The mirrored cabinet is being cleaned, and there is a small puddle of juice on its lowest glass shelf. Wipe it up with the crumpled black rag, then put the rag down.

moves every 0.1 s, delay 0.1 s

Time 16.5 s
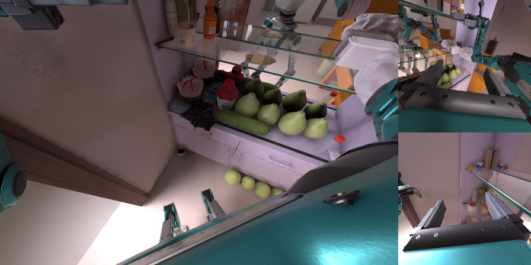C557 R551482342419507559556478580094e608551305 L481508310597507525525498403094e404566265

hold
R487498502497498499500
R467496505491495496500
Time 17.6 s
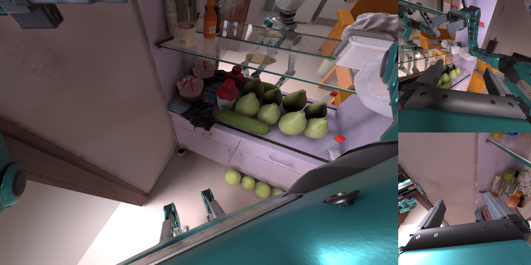C557 R515495349417538540541495591094e603534315 L481508310597507525525499403094e404566265

R478548508495500492500
R482550508496500492500
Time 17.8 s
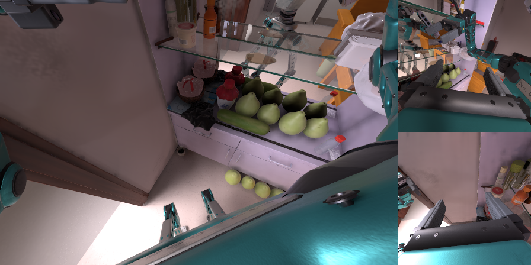C557 R509505351419545537540496592094e600536317 L481508310597507525525499403094e404566265

R486550509497501493500
R489551508497503493500
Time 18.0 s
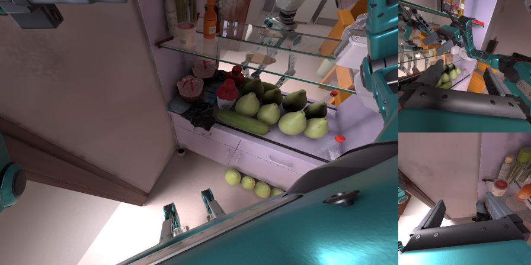C557 R506517353422551536540496592094e599539317 L481508310597507525525499403094e403566265

R491552509497504493500
R493552510498504493500
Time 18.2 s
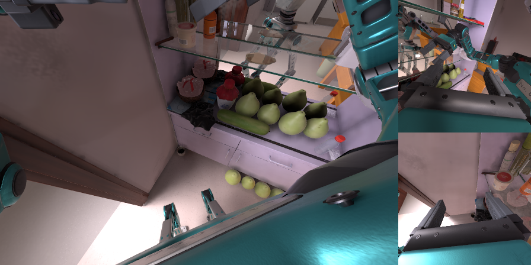C557 R503528355426556537542496591094e599542316 L481508310597507525525499403094e403566265

R494552510498505493500
R496552510498507493500
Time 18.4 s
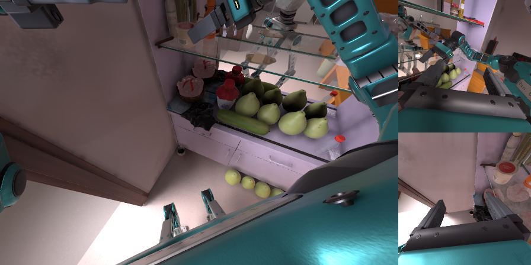C557 R502543358431561539546495589094e598547315 L481508310597507525525499403094e403566265

R497552511499508494500
R499552511498510494500
